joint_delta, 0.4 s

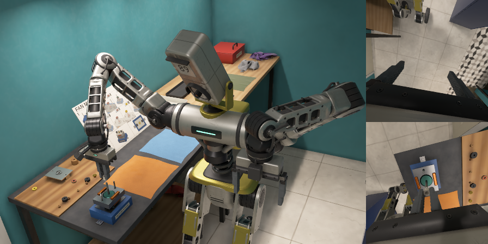R joints -1 129 -7 130 -62 60 31, 301 -341 174, 0 0 -100, 0 -100 0, 15. L joints -16 134 36 107 134 -89 37, 364 270 335, 0 0 -100, 0 100 0, 110. Torso joints 428. Base. Camera 1102 480 970, -76 -44 -47, -47 88 -7

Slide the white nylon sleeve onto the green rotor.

R478496501506482480514495 B500500500
